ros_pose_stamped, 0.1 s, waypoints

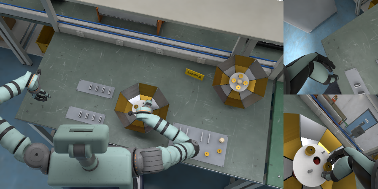R 399 -233 109, 0 -1 -100, 95 -32 1, 30, tips 13 18 104, 21 60 106, 6 60 105. L 429 320 217, -1 -59 -80, 15 -80 59, 16, tips 13 -25 105, 20 -54 105, 6 -54 106. Base. Camera -234 -222 1718, 41 1 -91, 0 -100 -1
right_pose: {position: {x: 0.3990, y: -0.2330, z: 0.1090}, orientation: {x: 0.813, y: 0.582, z: -0.003, w: 0.007}}
right_gripper: {position: 0.0297}
right_thumb: {thumb_x: 0.0131, thumb_y: 0.0179, thumb_z: 0.1045}
right_index: {index_x: 0.0205, index_y: 0.0603, index_z: 0.1058}
right_middle: {middle_x: 0.0055, middle_y: 0.0601, middle_z: 0.1050}
left_pose: {position: {x: 0.4286, y: 0.3200, z: 0.2171}, orientation: {x: 0.947, y: 0.070, z: -0.029, w: 0.312}}
left_gripper: {position: 0.0165}
left_thumb: {thumb_x: 0.0126, thumb_y: -0.0249, thumb_z: 0.1047}
left_index: {index_x: 0.0203, index_y: -0.0539, index_z: 0.1054}
left_middle: {middle_x: 0.0056, middle_y: -0.0541, middle_z: 0.1057}
base: {forward: 0.0000, left: 0.0000, turn_left: 0.000}

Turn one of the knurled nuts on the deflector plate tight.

right_pose: {position: {x: 0.3985, y: -0.2333, z: 0.1102}, orientation: {x: 0.730, y: 0.684, z: 0.000, w: 0.000}}
right_gripper: {position: 0.0310}
right_thumb: {thumb_x: 0.0129, thumb_y: 0.0171, thumb_z: 0.1045}
right_index: {index_x: 0.0204, index_y: 0.0613, index_z: 0.1058}
left_pose: {position: {x: 0.4286, y: 0.3199, z: 0.2171}, orientation: {x: 0.948, y: 0.069, z: -0.028, w: 0.311}}
left_gripper: {position: 0.0167}
left_thumb: {thumb_x: 0.0117, thumb_y: -0.0254, thumb_z: 0.1048}
left_index: {index_x: 0.0202, index_y: -0.0531, index_z: 0.1054}
left_middle: {middle_x: 0.0055, middle_y: -0.0537, middle_z: 0.1057}
